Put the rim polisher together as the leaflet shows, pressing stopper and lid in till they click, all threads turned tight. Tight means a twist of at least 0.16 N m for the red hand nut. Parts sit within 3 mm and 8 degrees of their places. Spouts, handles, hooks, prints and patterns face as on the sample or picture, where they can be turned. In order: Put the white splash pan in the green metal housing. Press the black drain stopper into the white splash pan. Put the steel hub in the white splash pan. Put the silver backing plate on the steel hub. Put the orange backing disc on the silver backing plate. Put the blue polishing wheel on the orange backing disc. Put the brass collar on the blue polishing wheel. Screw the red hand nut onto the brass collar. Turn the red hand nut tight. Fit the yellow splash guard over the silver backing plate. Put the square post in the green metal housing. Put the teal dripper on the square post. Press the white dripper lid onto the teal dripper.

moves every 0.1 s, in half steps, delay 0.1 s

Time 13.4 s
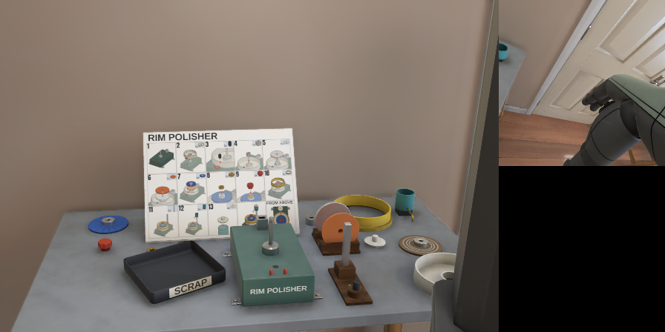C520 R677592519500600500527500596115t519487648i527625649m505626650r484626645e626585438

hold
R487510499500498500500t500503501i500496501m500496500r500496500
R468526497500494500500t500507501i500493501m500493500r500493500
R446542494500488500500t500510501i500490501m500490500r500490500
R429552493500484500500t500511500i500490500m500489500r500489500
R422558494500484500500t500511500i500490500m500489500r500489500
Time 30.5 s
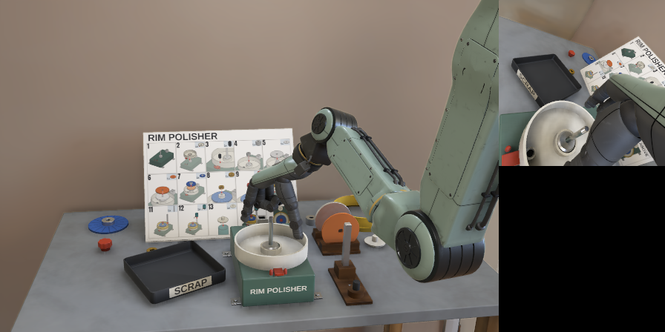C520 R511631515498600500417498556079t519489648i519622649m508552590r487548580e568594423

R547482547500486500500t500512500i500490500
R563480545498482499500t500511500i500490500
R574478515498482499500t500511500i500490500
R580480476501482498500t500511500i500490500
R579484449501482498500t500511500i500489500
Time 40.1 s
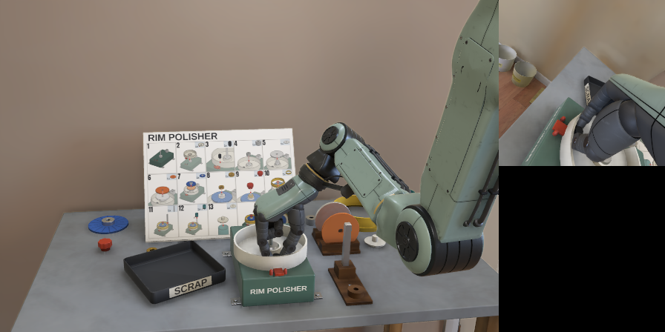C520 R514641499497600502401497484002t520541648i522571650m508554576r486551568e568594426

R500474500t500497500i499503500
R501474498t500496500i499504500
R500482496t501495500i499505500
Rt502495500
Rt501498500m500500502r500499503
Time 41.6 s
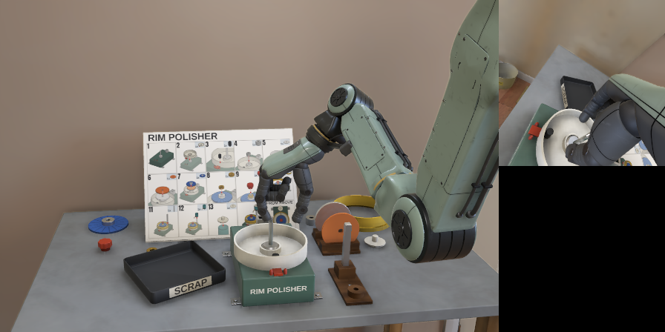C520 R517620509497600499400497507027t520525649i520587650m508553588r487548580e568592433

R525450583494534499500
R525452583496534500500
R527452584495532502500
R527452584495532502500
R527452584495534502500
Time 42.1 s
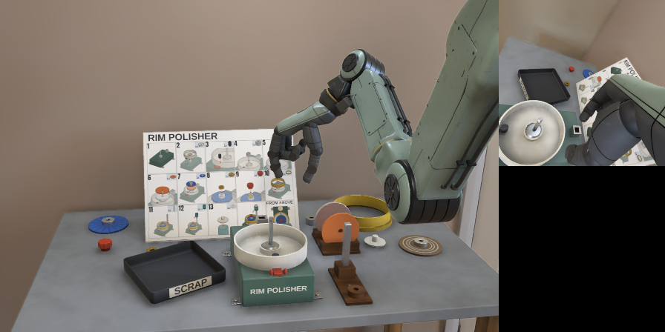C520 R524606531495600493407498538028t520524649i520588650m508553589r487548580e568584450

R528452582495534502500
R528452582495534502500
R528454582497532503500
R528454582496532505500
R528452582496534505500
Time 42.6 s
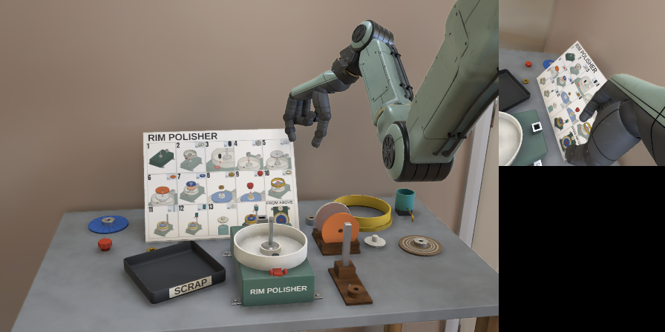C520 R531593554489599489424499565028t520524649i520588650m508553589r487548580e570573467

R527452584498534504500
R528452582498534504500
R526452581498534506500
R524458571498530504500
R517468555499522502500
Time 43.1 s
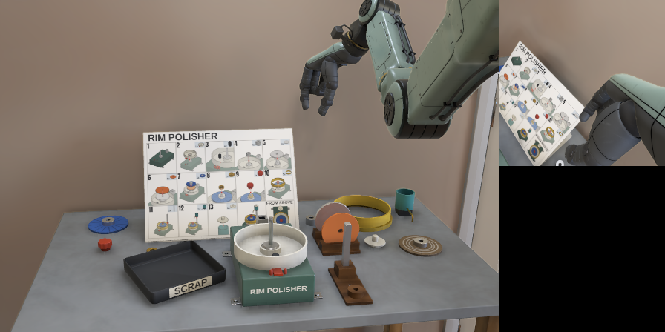C520 R539579577481597489449500586028t520524649i520588650m508553589r487548580e572558481

R512482533501514503500
R503492512
hold
hold
hold
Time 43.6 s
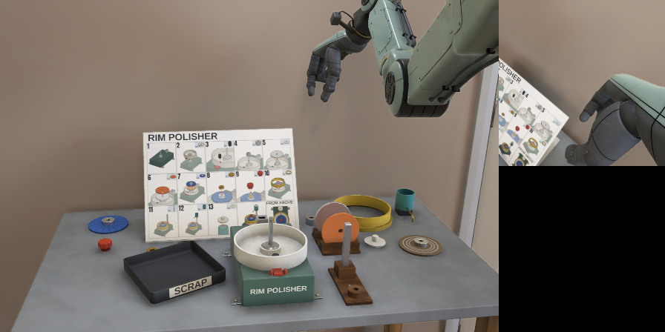C520 R541574586477597490459500591028t520524649i520588650m508553589r487548580e573552486

hold
hold
R498502499
hold
hold
hold
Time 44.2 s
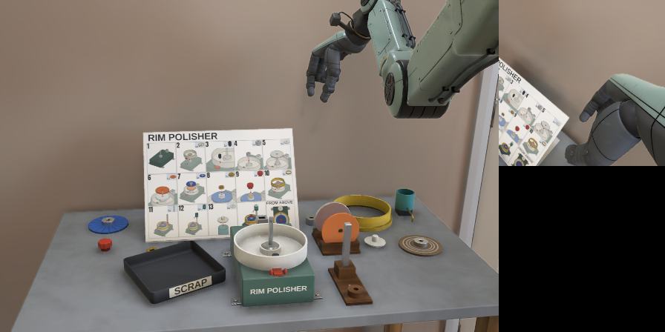C520 R541575586478597491459499591028t520524649i520588650m508553589r487548580e573552485

R500504500
R500514500e500512500
R500528500e499528502
R500540500e500540500
R500550500e501544498
R500546500e501542498
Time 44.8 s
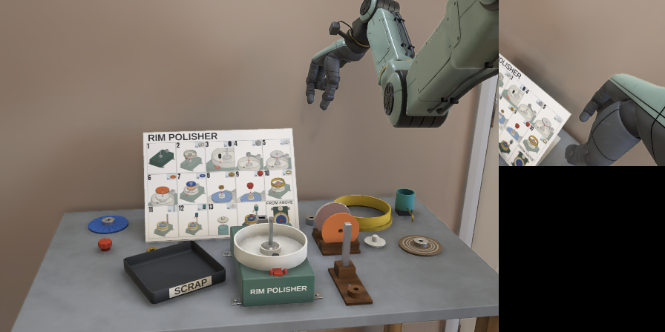C520 R541581586478597491459499591028t520524649i520588650m508553589r487548580e573558485

R501542498e500540500
R500534500e500538500
R500538500e500538500
R500538500e500538500
R500538500e500538500
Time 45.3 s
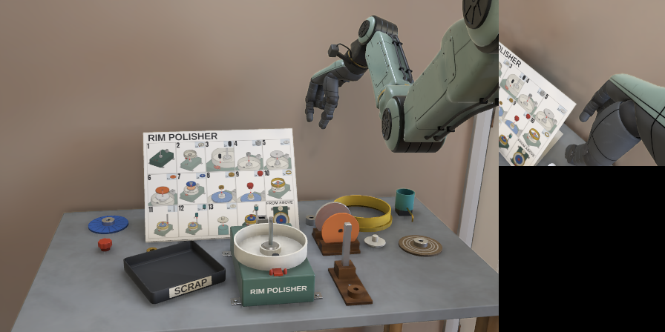C520 R541593586478597491459499591028t520524649i520588650m508553589r487548580e573569485

R500534500e499538502
R500538500e499540502
R500536500e499540502
R500526500e498534504
R500510500
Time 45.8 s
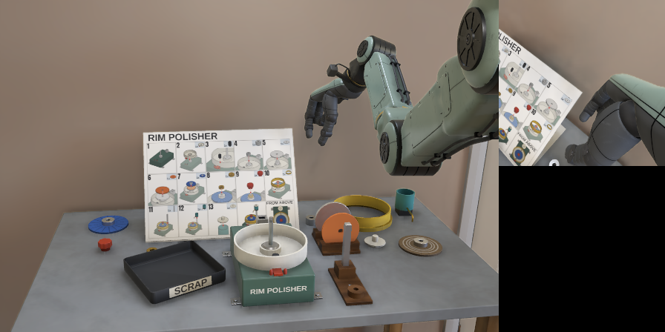C520 R541603586478597491459499591028t520524649i520588650m508553589r487548580e573580485

hold
hold
hold
hold
R500528500
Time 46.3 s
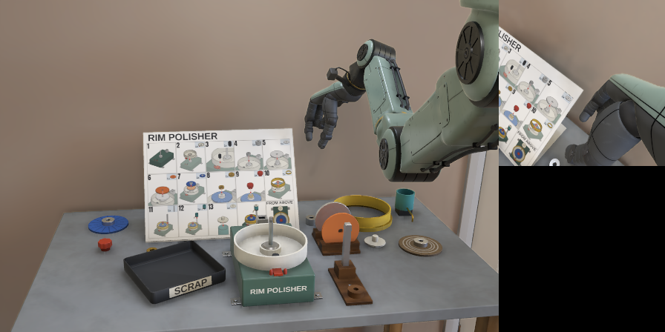C520 R541605586478597491459499591028t520524649i520588650m508553589r487548580e573582485

R500558500
R498582499
R500596500
R500604500
R500604500
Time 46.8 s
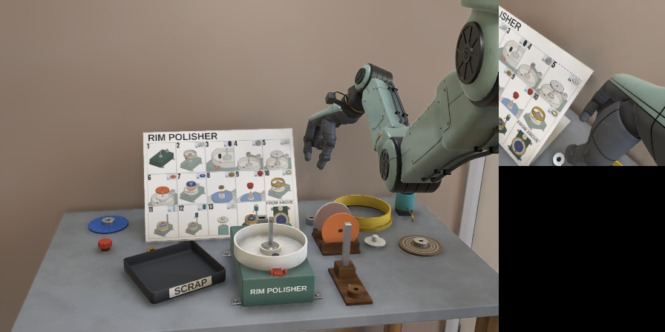C520 R541622586478597490459500591028t520524649i520588650m508553589r487548580e573587482

R499604497
R500600500
R500582500
R500556500
R500528500
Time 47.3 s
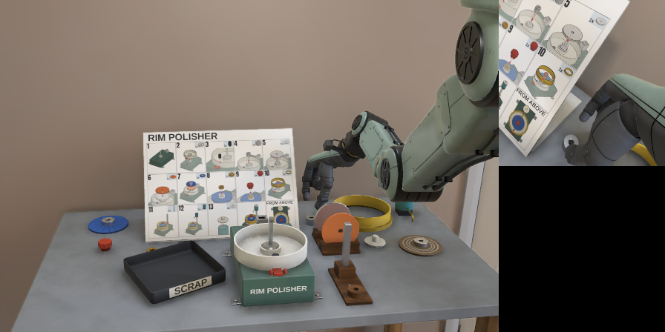C520 R541649586478597490459500591028t520524649i520588650m508553589r487548580e573590480

hold
R500500500
hold
R500502500
R499516502498500499500
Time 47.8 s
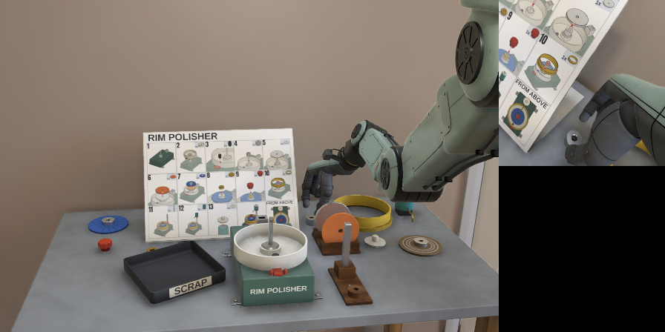C520 R541652586478597491459499591028t520524649i520588650m508553589r487548580e573590480

R498530504
R498530504
R500526500
R500518500
R500512500
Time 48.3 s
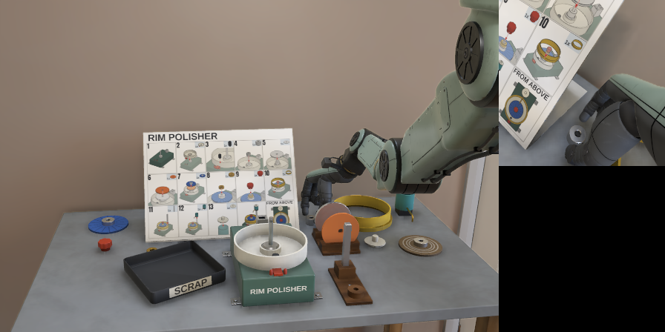C520 R541659586478597490459500591028t520524649i520588650m508553589r487548580e573586482

hold
hold
hold
Rt500502500i500498500
Rt500505500i500495500
Rt500505500
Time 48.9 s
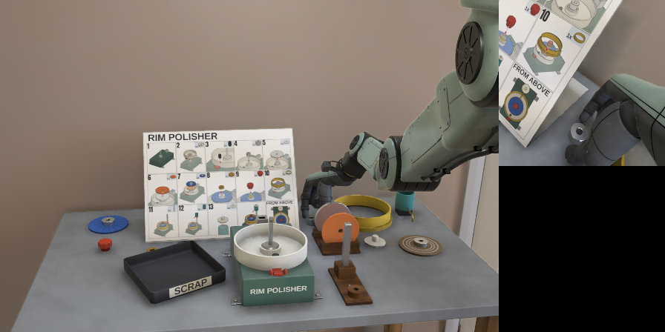C520 R541660586478597490459500591027t520524649i520588650m508553589r487548580e573586483

Rt499505500i500495500
Rt499504500i500495500
Rt500504500i501495500
Rt500504500i501495500
Rt500504500i501495500
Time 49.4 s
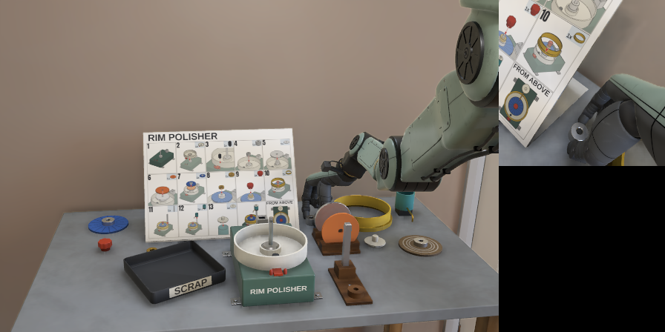C520 R541660586478597490459500591017t519531649i520581650m508553589r487548580e573586483

Rt500500499i500499500
Rt501509498i501491498m500500499r500500499
Rt502519495i503482494m500499496r500500496
Rt503526492i504476491
Rt502524492m500500496r500500496
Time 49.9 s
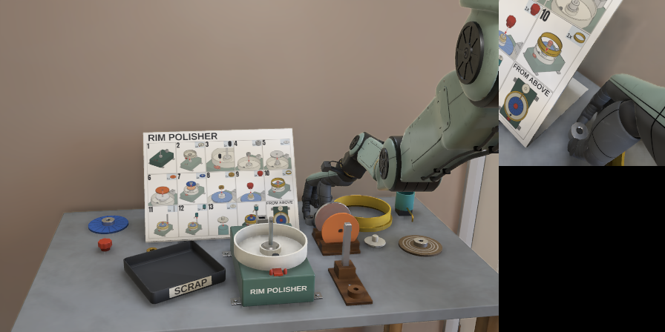C520 R541660586478597490459500591012t520534648i521577650m508552587r487548577e573586483

Rt502525492i503476492m500500496r500500497
Rm500500496r500500497
Rm500500496r500501497
Rm500500496r500501497
hold
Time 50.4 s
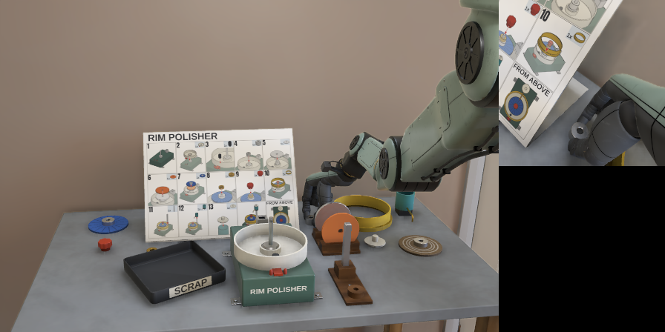C520 R541660586478597490459500591011t520534648i521577650m508552581r487549572e573586483

Rm500500496r500501497
hold
hold
Rm500502499r500501498
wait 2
R501472498
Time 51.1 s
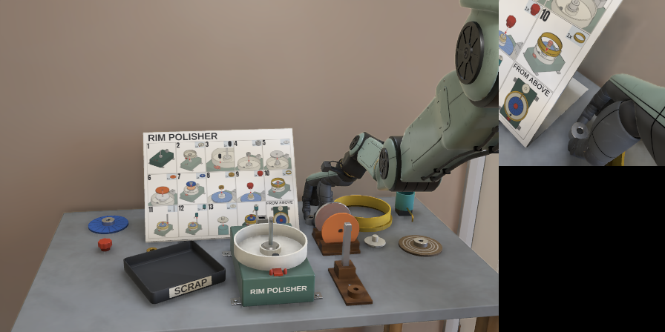C520 R541660586478597490459500591012t520534648i521577650m508554576r487551568e573586483

R500444496
R501428487500498500500
R502422479500496500500
R506422472500496500500
R509428460498494499500
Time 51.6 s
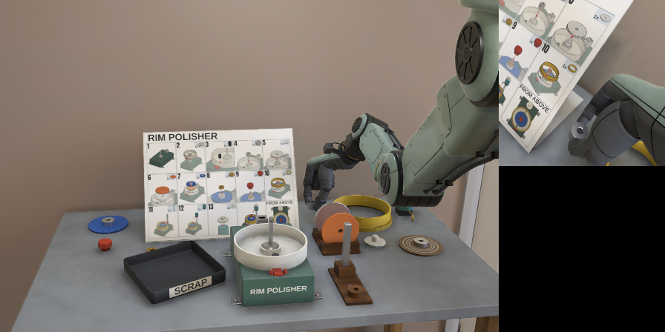C520 R541646584478597490458500591012t520534648i521577650m508554576r487551567e573592478

R510436448498492499500
R509442434497492501500
R508448421497490501500
R497456411497486501500
R481464407497484501500
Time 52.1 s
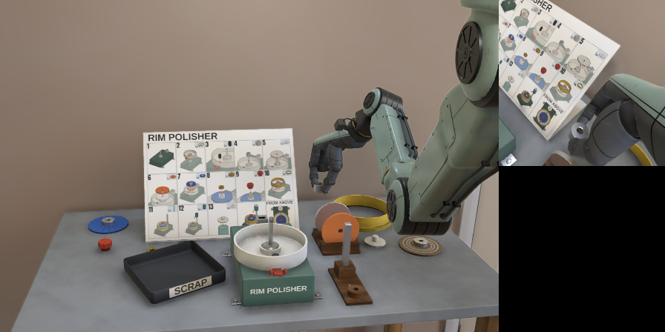C520 R544628568479597489452499588012t520534648i521577650m508554576r487551567e575602468

R465470409497484501500
R456476411497482501500
R445482415496480500500
R437486418496478500500
R433488423498476499500
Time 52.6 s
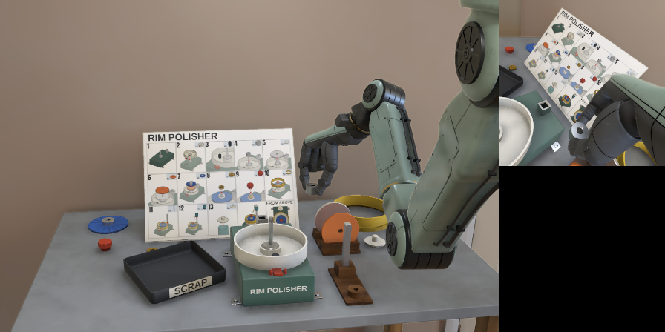C520 R534620543481597486440500580012t520534648i521577650m508554576r487551567e572611456

R429490421498476499500
R427492423497474501500
R431496427497474501500
R447504442497478501500
R463512460497484501500
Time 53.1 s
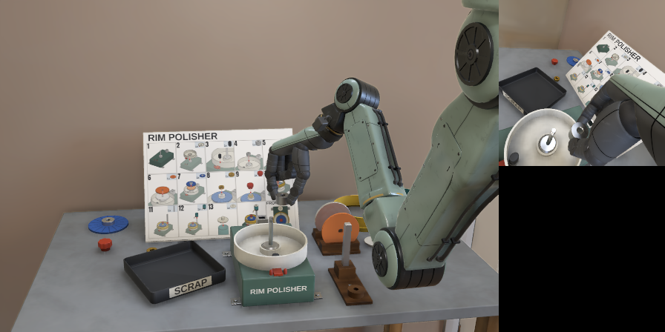C520 R516618521486597482423500564012t520534648i521577650m508554576r487551567e565615448

R480510480
R493504495499498502500
hold
hold
R502506501
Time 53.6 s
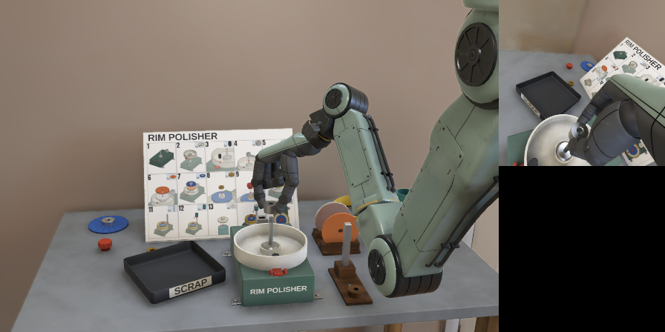C520 R511620516486597480419500559012t520534648i521577650m508554576r487551567e564616446

R502512501499500497500
R503512499
R501510498
R500508500
R500508500
